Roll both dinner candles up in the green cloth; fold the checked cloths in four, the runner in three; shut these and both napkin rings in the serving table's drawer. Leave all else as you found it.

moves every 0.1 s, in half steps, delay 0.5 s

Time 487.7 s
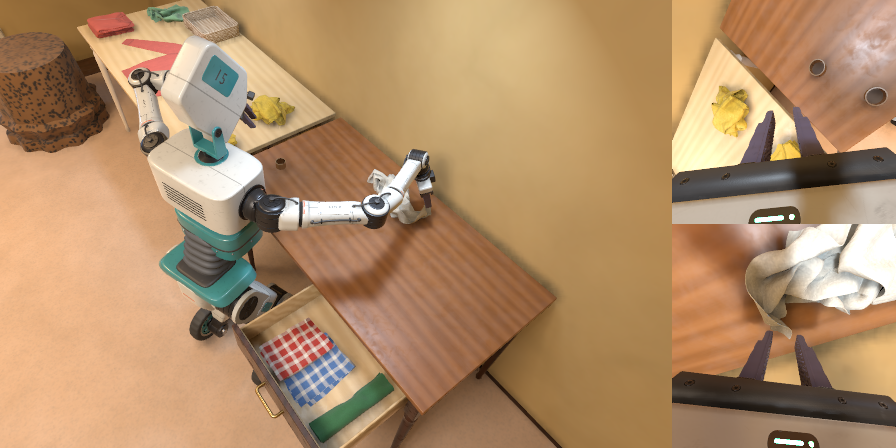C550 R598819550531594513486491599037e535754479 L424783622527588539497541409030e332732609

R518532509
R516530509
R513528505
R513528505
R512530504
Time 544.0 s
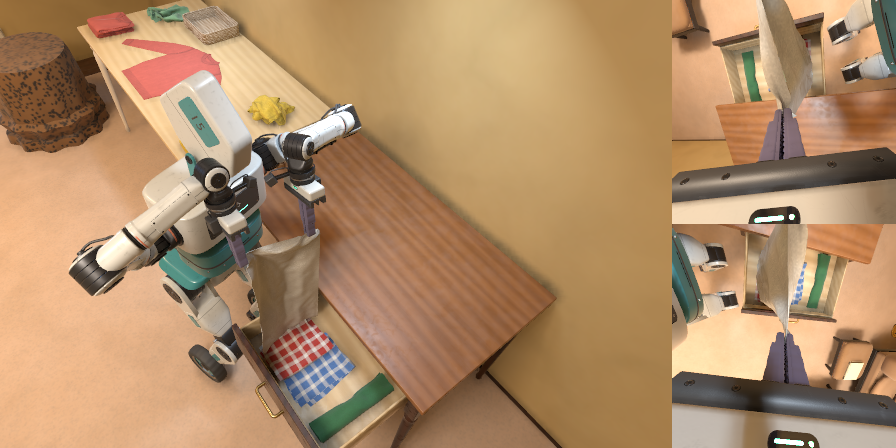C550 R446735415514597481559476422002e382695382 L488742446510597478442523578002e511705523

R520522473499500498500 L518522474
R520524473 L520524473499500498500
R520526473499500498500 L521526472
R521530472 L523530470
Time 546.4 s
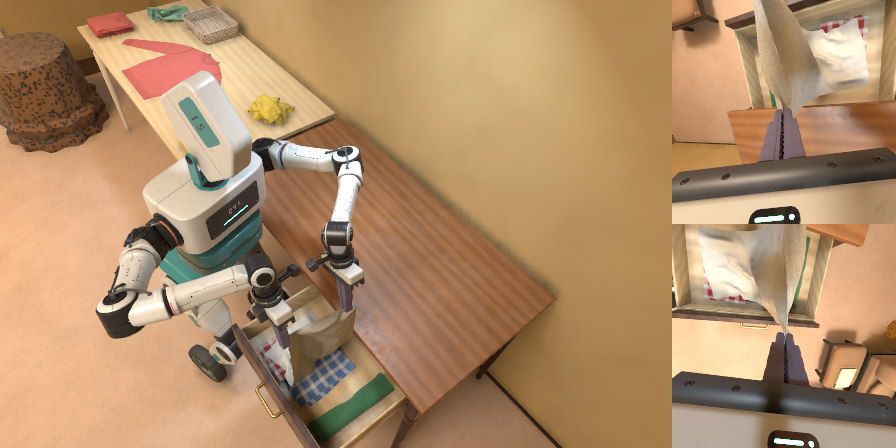C550 R473775379517596478558472423002e391716369 L514782411513596475442528577002e514726502

hold
hold
hold
hold
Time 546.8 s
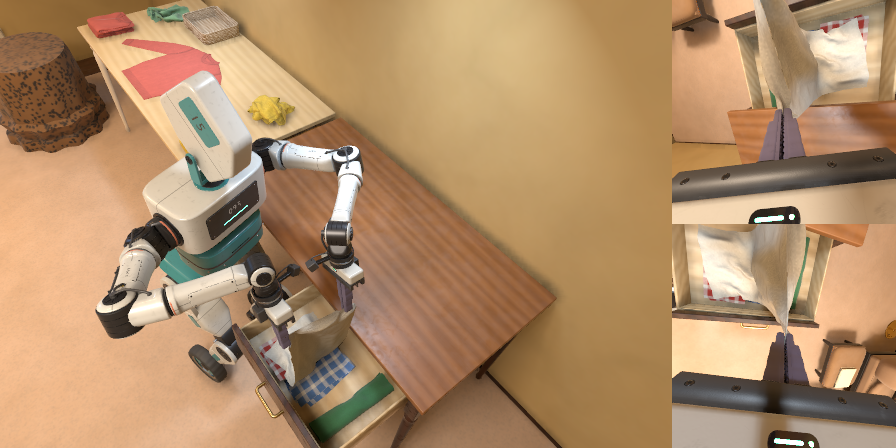C550 R473775379517596478558472423002e391716369 L515782411513596475442528577002e514726502

hold
hold
hold
hold
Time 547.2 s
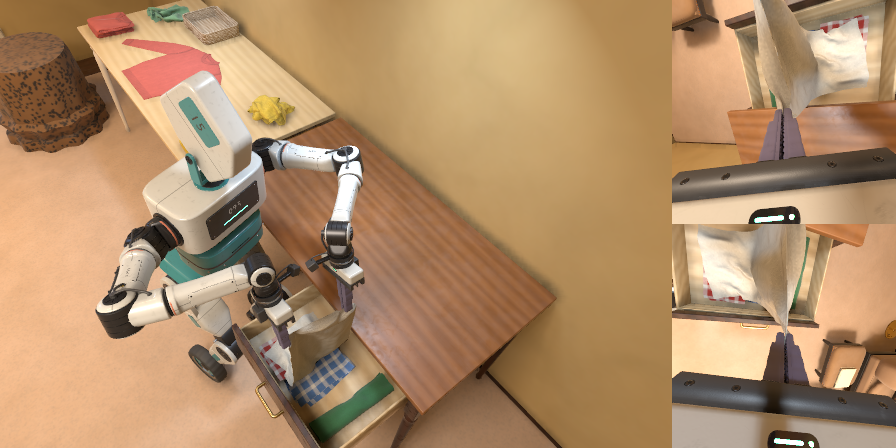C550 R473775379517596478558472423002e391716369 L515782411513596475442528577002e514726502

hold
hold
hold
hold
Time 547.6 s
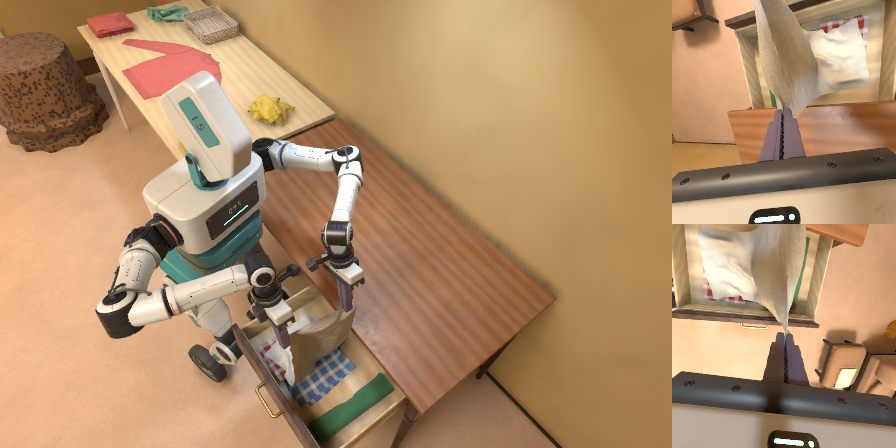C550 R473775379517596478558472423002e391716369 L515782411513596475442528577002e514726502

hold
hold
R511502484497500500500 L512502483499500498500
R525504469495500496500 L523504468495500496500
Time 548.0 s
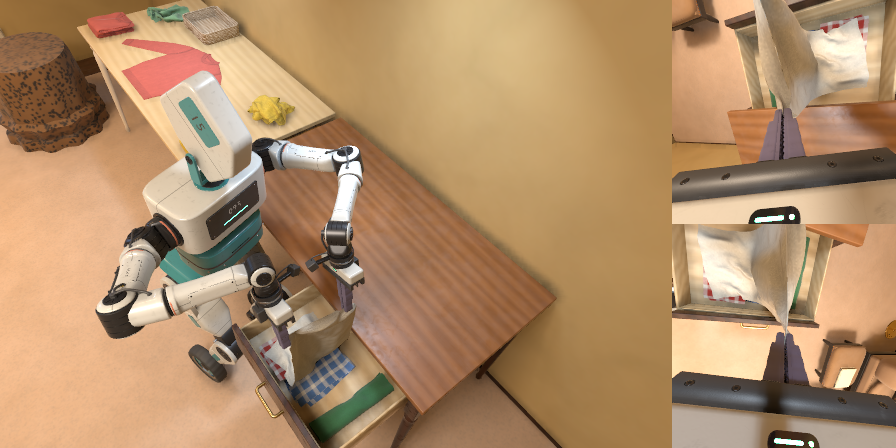C550 R473775379517596478558472423002e391716369 L515782411513596475442528577002e514726502

R530506463494500495500 L529506461494500495500
R529504461494500495500 L530504463494500495500
R527504462494500495500 L528504464494500495500
R527506462494500495500 L527504462494500495500
R528506464494500495500 L529504461494500495500
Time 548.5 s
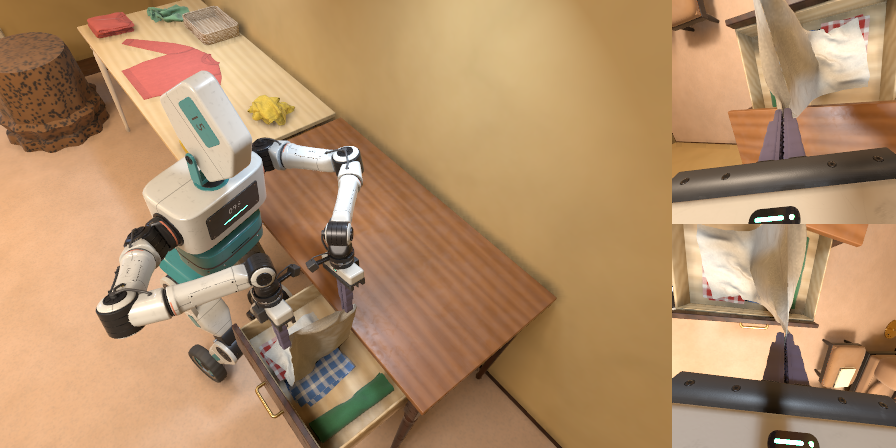C550 R474775378517596477558471424002e391716369 L516782409513596474442528577002e514726501

R530504463494500495500 L530504463492500496500
R530504463492500496500 L528506464492500496500
R528504464492500496500 L529504461494500495500
R527504462494500495500 L529504461494500495500
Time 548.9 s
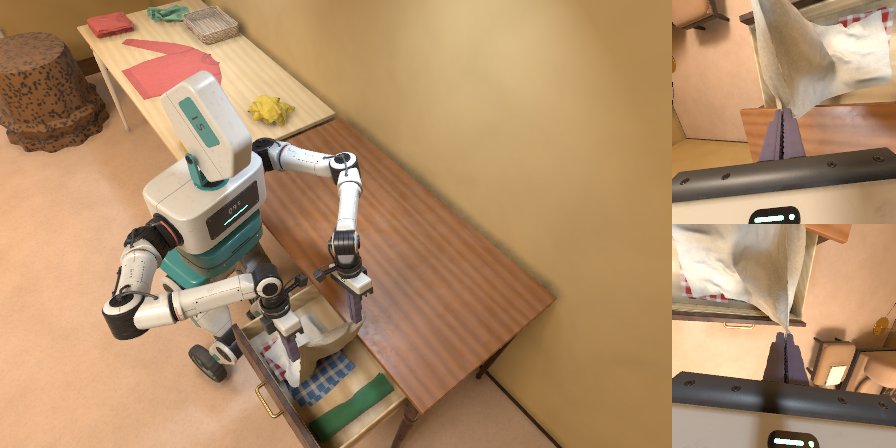C550 R480776370521594473557466425002e394717369 L522783401516594470443533575002e512728496

R525504464494500495500 L527504465494500495500
R517502480 L517502480
R505500494 L505500494498500497500
hold
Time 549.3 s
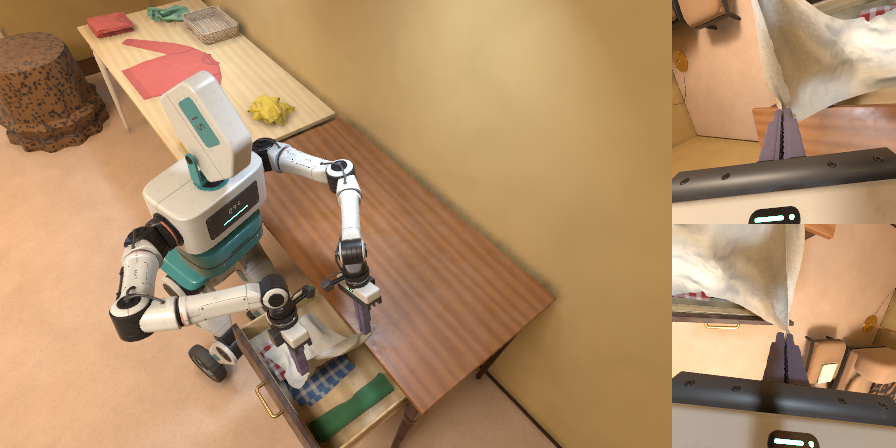C550 R486777362523592469556461427002e397719369 L528785393519592466444539574002e509731491

hold
hold
hold
hold
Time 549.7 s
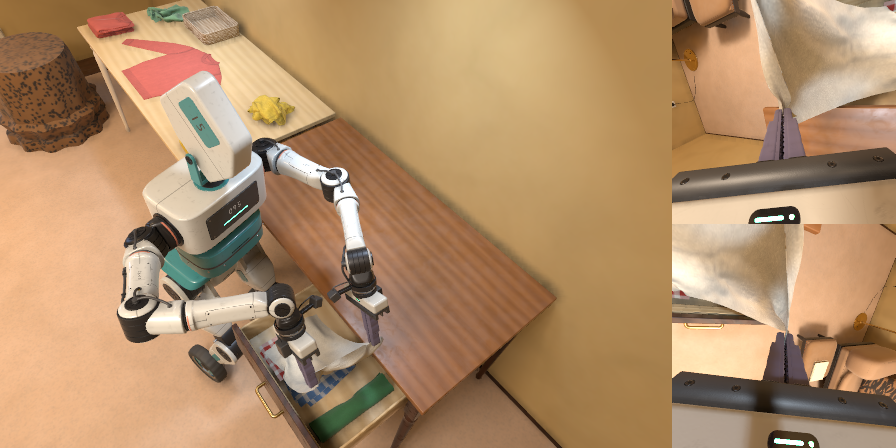C550 R492778355526590465554456428002e400721369 L533785386521590463446543572002e505733485

hold
hold
hold
hold
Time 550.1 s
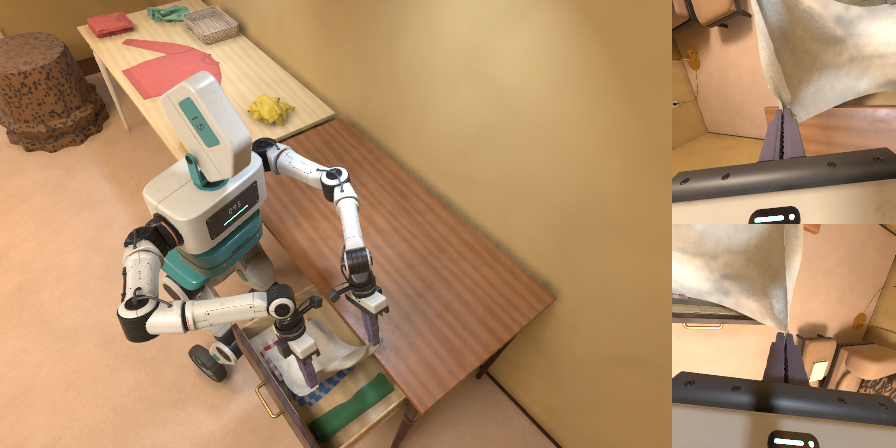C550 R492778355526590465554456428002e399721369 L533785386522590462446544572002e506733485

hold
hold
hold
hold
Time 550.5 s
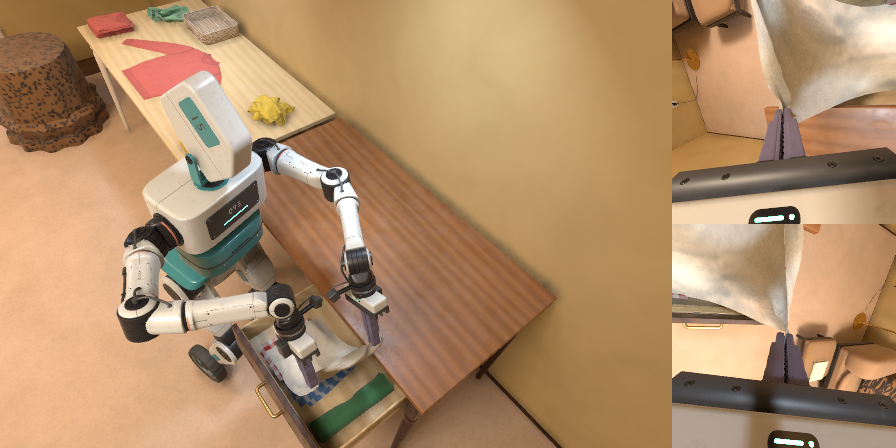C550 R492778355526590465554456428002e399721369 L533785386522590462446543572002e506733485

hold
R489500518504500502500e494490502 L489500518502500503500
R477500537508500504500 L476500535505500504500
R472498543506502505500 L474498542506500505500
R474500542506502505500 L475500541508500507500
R474502539508500504500 L476502538508500507500
R475500536508500504500 L475500536506500505500
R476500535508500507500 L476500535506500505500
R478500534508500507500 L478500534508500507500
